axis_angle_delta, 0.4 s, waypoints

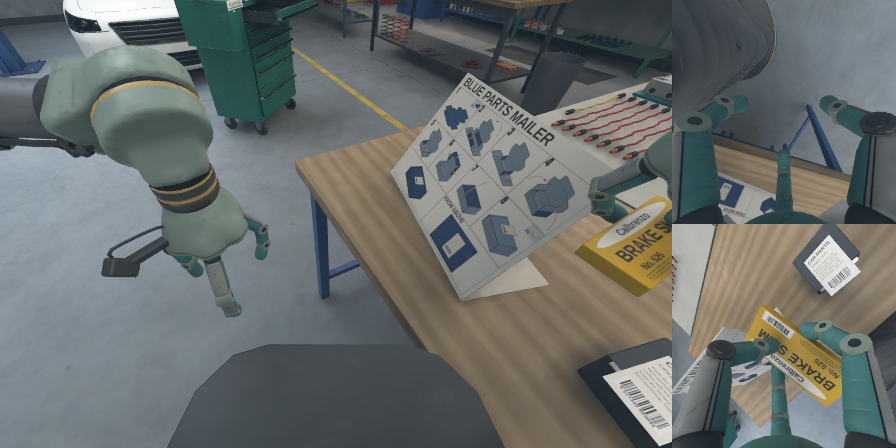R 288 -313 295, 22 -40 -89, -43 78 -46, 39, tips 0 -14 141, 32 9 145, -33 9 145. L 330 152 150, 0 0 -100, 17 98 0, 90, tips 0 53 146, 46 -26 147, -46 -26 147. Base. Head 0 46. Camera 108 0 489, 69 0 -72, 0 -100 0

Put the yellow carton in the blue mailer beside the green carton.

right position: -0.1 0.0 0.1; rotation: 0.70 -0.67 0.25 0.1; gripper: 2.4; index: -2.3 -0.4 -0.8; middle: 2.3 -0.4 -0.7
left position: -0.1 0.0 0.0; rotation: 0.52 -0.85 -0.02 0.1; gripper: 9.0; thumb: 0.0 0.0 0.1; index: 0.0 0.0 0.0; middle: 0.0 0.0 0.0
base: -9.7 -4.8 -0.4
